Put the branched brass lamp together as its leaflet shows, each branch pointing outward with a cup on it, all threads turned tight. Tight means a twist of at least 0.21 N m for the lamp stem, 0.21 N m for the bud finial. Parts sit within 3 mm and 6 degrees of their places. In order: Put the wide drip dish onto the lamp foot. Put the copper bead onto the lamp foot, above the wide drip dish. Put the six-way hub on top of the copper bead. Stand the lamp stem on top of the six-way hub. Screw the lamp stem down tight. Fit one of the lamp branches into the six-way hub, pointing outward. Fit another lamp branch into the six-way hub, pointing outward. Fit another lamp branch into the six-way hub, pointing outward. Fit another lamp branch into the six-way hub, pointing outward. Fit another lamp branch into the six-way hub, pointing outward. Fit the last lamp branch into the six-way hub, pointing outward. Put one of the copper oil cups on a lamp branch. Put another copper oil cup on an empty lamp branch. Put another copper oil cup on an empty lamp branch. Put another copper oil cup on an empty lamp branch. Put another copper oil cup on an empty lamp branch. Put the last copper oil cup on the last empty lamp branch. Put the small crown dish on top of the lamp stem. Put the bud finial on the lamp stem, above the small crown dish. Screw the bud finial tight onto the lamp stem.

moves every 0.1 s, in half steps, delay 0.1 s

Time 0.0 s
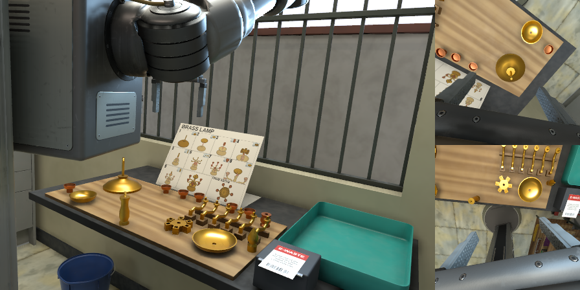C510 R476516454500600501597501477110e536434443 L417533536500600500403500523110e369449498

hold
R500496500 L500494500
R500482500e500482500 L500482500e500482500
R500466500e500466500 L500466500e500466500
R500450498e500452498 L500452498e500452500
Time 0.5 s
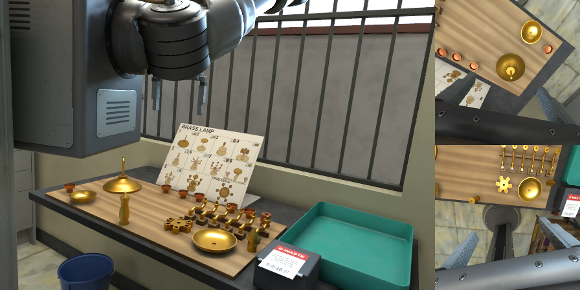C510 R476514454500600501597501477110e536433443 L417530536500600500403500523110e369448498

R500444498e501450496 L500444498e500450498
R500446498e501450496 L500446498e500450498
R500454500e500454500 L500454500e500454500
R500456500e500456502 L500456500e500456500
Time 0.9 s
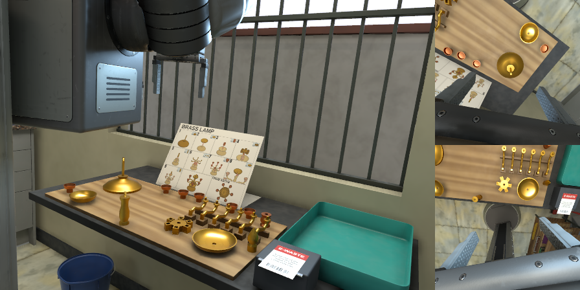C510 R476503454500600501597500477110e536423442 L417520536500600500403500523110e369438498

R500456502e500456502 L500456502e500456500
R500456500e500456500 L500456500e500456500
R500466498e499460504 L500464498e499462502
R500480498e500474506 L500478498e499474502
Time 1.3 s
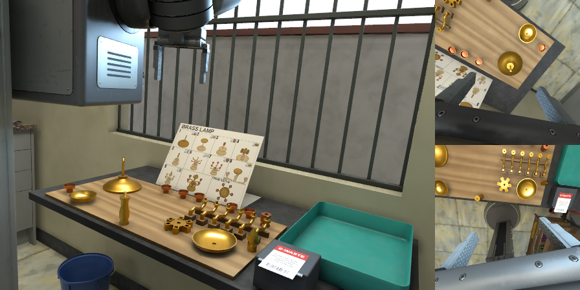C510 R476494454500600501597501477110e536414443 L417511536500600500403500523110e369429498

hold
hold
hold
hold
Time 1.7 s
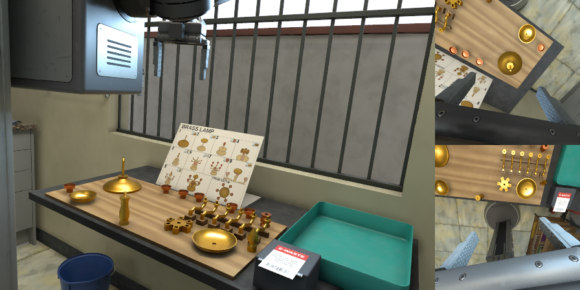C510 R476493454500600500597500477110e536411444 L417510536500600500403500523110e369426499

hold
B500500499
B500500492
B500500480
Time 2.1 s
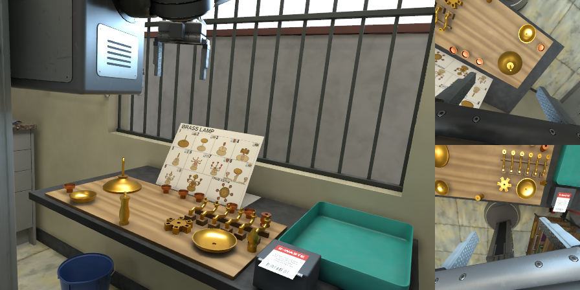C510 R476493454500600501597500476110e536411443 L417509536500600500403500523110e369426499

B500500466
L506500499 B500500454
R505500497 B500500444
L507498496 B500500436
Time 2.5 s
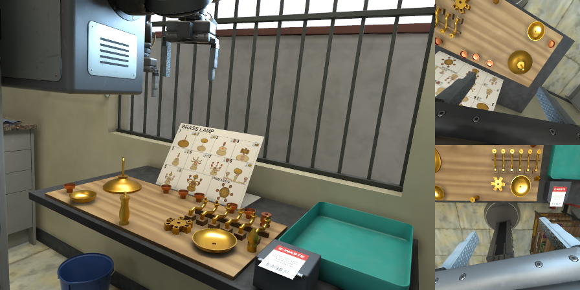C510 R483493447500600500594500466110e541411433 L433510535500600500406500534110e380426502

B500500428
R501498498 B500500423
B500500420
B500500420
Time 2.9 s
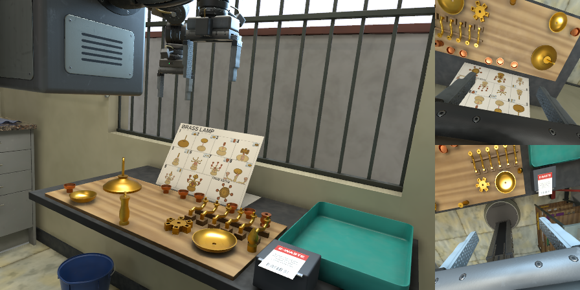C510 R497493431500600501585500447110e550411406 L467510528500600500415500553110e406426507

R500500498 B500500421
B500500425
B500500431
B500500438
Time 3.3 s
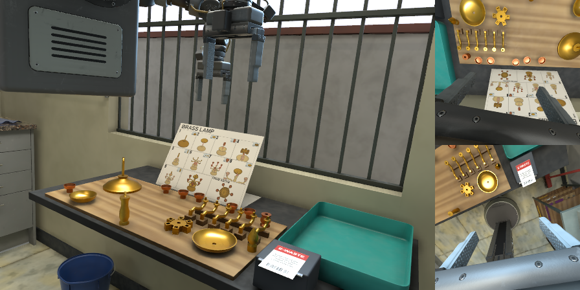C510 R507493411500600501571501430110e553411375 L499509512500600500429500570110e435426505

B500500448
L497500503 B500500460
B500500472
R497500505 B500500484
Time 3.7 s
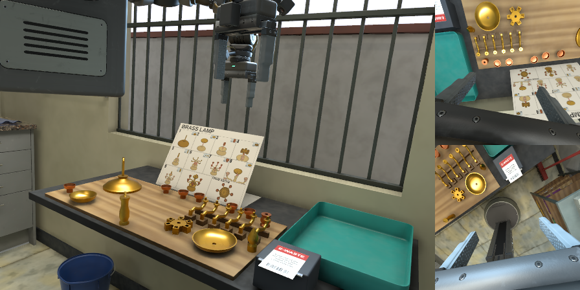C510 R511493398500600501561501420110e550411354 L517509499500600500439500579110e455426501

L495500505
hold
L497500503
hold
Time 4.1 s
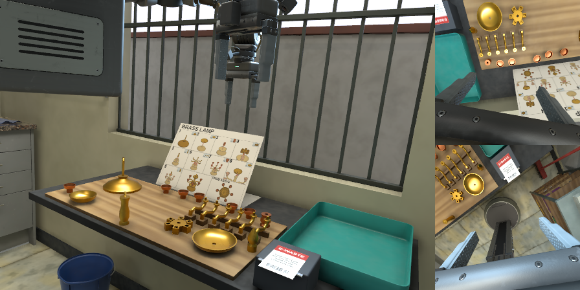C510 R511493397500600501559500419110e550411350 L519509498500600500441500581110e458426500

hold
hold
L480504503502510501460
L457512509505524503460
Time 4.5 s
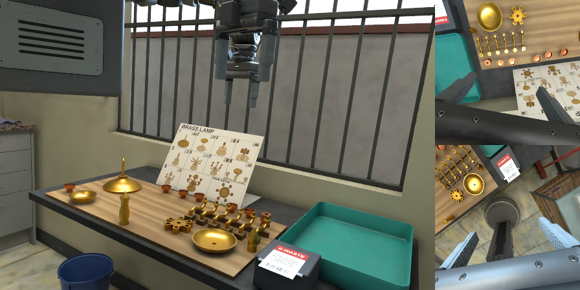C510 R511493397500600501559501419110e550411350 L518510498500600500441500581110e458426500

L432536509507546504460
L415562505509564504460
L410588494513580503460e461518543
L413602481515588502460e473526533
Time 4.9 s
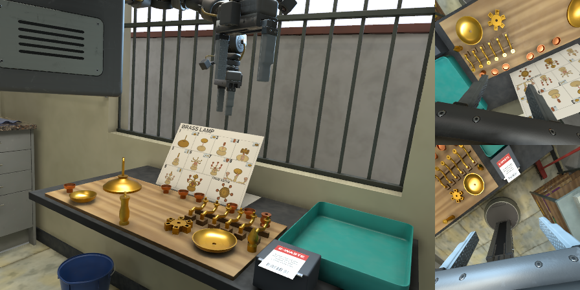C510 R511493397500600501559501419110e550411350 L504519500499600506472493596061e451426507

L421612466517594502464e491540523
L434614457518594498500e500566523
L445618446517594494500e507590521
L455618437515594492500e512606516
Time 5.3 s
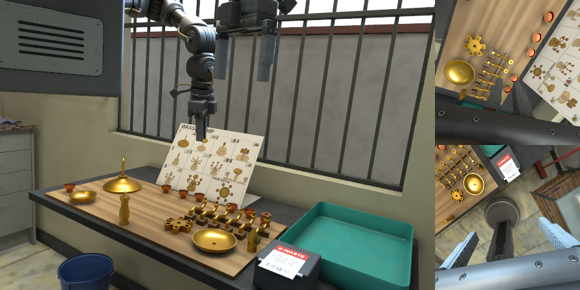C510 R511493397500600501559501419110e550411350 L489541493507598517536481591018e448434513

L470614431514594490500e513624509
L482618420511596487500e505632503
L496612410508594484500e486642503
L507606405508594482500e468642506
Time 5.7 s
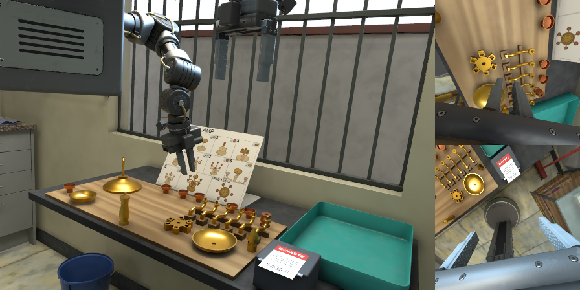C510 R511493397500600501559500419110e550411350 L484565478526595515582470549018e450458515

L517590411506590482500
L521580420502582483500
L525562436499566486500e457580502
L525550452497548488500e466566496
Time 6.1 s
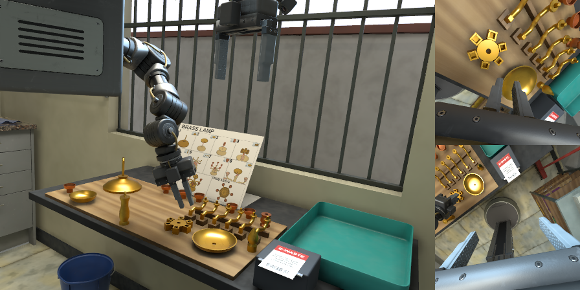C510 R511493397500600501559501419110e550411350 L487583460540592498592460494018e444482515

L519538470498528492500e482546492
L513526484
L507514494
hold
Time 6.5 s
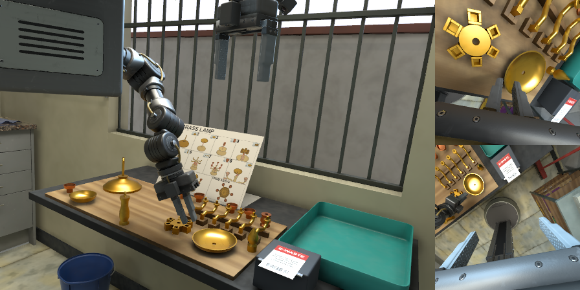C510 R511493397500600501559500419110e550411350 L490590455542590490587457479018e440492514

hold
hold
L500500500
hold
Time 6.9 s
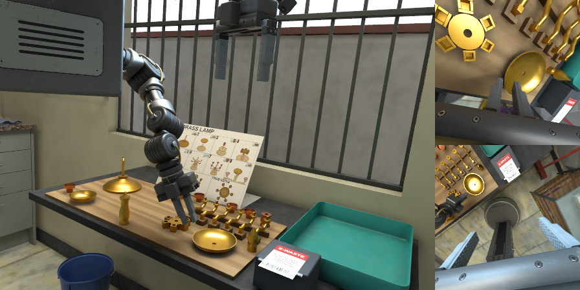C510 R511493397500600501559500419110e550411350 L490590455543590490587456479018e440493514

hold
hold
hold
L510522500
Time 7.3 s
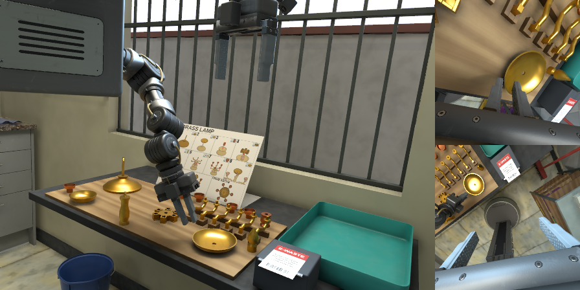C510 R511493397500600501559500419110e550411350 L490590455543590490587456479018e440493514

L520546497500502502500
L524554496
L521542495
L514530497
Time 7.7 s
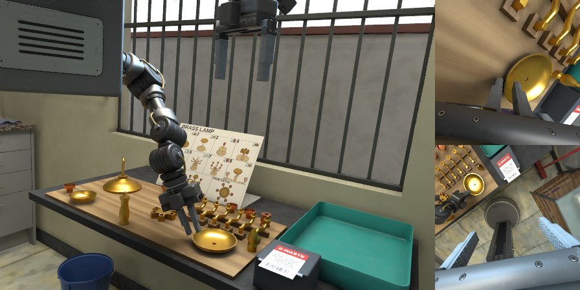C510 R511493397500600501559500419110e550411350 L493598454542590490588457478018e442498511

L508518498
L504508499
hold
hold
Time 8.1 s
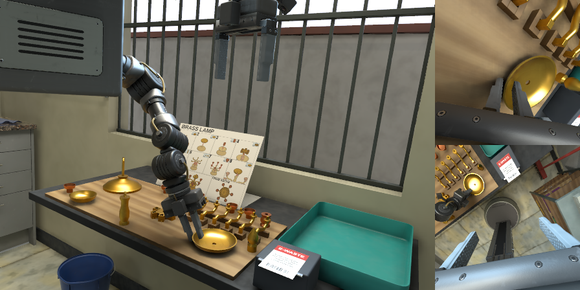C510 R510493397500600501559500419110e550411350 L495601454542590490588457478018e442500508

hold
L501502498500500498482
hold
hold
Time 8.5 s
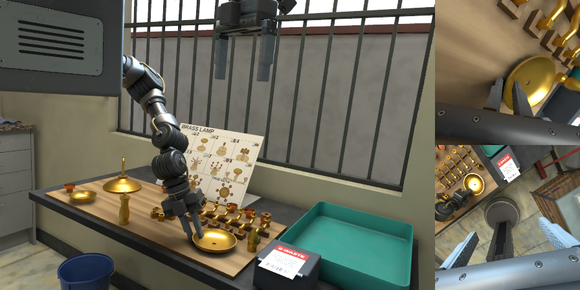C510 R511493397500600501559500419110e550411350 L495601454542590490587457478018e442500508

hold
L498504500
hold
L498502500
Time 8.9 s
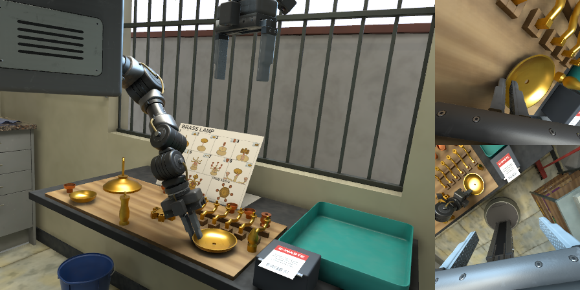C510 R511493397500600501559500419110e550411350 L495601454544589490587455478009e442501508

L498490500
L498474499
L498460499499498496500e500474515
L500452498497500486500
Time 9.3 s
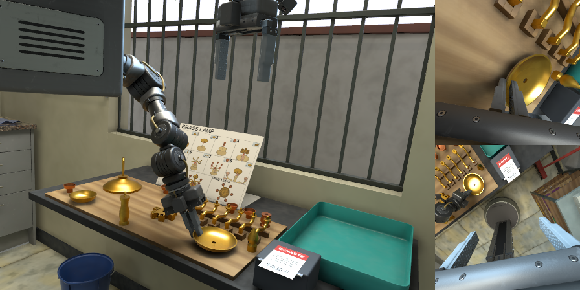C510 R511493397500600501559500419110e550411350 L495598453543590490587456478008e442499509

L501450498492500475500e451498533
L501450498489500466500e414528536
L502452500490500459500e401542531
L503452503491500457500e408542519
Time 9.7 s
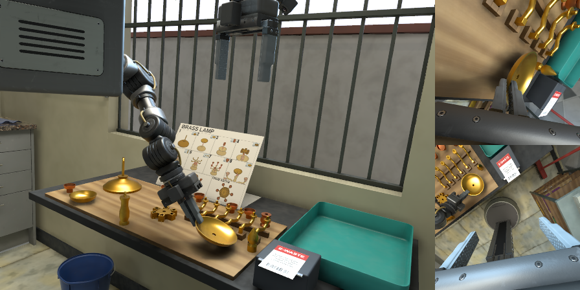C510 R511493397500600501559501419110e550411350 L495589453558580485578440481006e434499515

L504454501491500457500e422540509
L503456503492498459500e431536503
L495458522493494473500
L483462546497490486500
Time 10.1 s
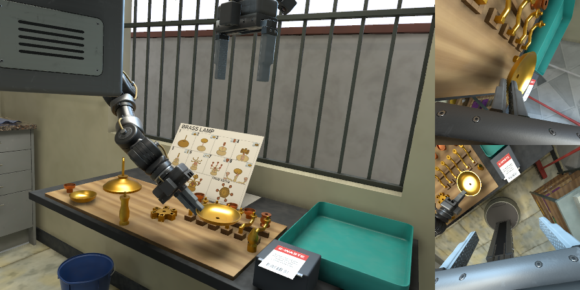C510 R511493397500600501559501419110e550411350 L496580454577561481559420486006e418506518

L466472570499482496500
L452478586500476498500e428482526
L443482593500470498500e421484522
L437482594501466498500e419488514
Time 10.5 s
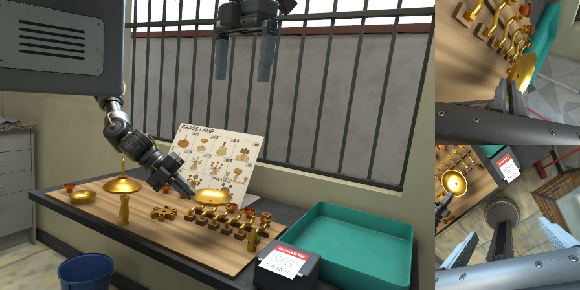C510 R511493397500600501559501419110e550411350 L488575468581558492558419494006e405504522

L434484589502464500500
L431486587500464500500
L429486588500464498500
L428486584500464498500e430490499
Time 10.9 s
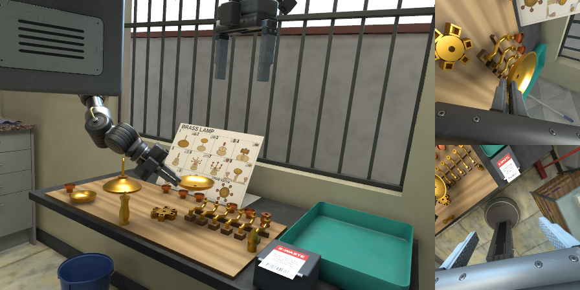C510 R511493397500600501559501419110e550411350 L475572487580559512558419509006e389501525

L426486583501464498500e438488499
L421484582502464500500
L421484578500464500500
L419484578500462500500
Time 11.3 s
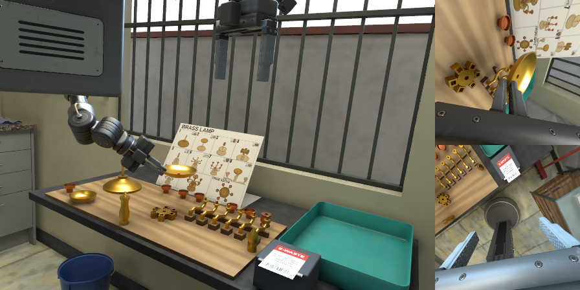C510 R511493397500600501559500419110e550411350 L460569504575558532554419523006e375498525

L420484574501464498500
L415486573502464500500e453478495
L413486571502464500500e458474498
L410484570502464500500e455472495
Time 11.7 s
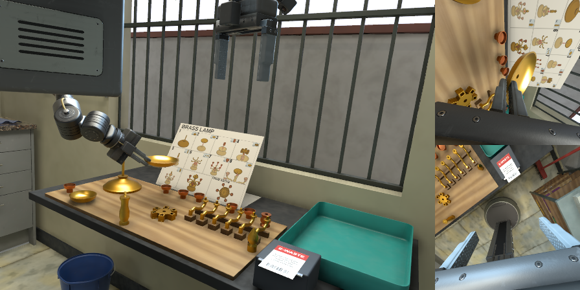C510 R511493397500600501559500419110e550411350 L443566519564559549547419536006e363494524

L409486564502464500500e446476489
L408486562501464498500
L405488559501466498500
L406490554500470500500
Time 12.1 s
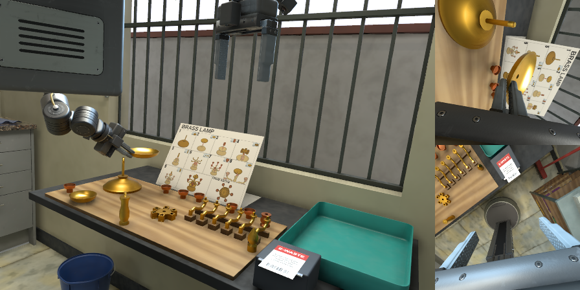C510 R511493397500600501559500419110e550411350 L425563532550558564536419546006e354488522

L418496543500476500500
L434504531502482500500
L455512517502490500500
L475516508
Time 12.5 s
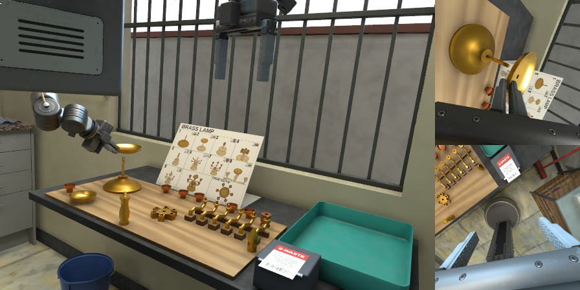C510 R511493397500600501559500419110e550411350 L409563540540558571528419551006e347482521

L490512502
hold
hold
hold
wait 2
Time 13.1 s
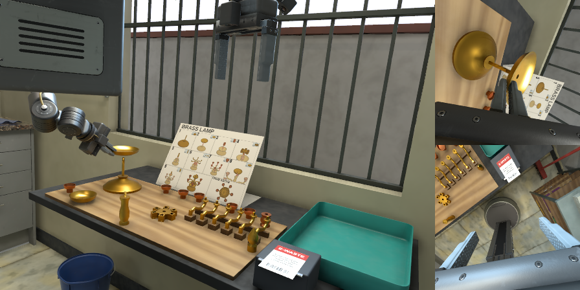C510 R511493397500600501559500419110e550411350 L407566541539558571528419551006e346482521

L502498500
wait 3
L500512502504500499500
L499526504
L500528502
